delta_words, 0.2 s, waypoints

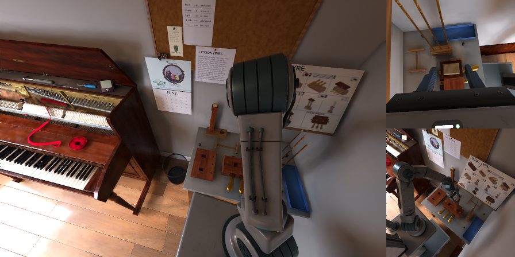R 378 575 386, 52 85 -13, -23 0 -97, 60. Base. Camera 920, 0 76 65, 100 0 0

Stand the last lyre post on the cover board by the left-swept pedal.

R left 4 up 29 away 2 cw 1
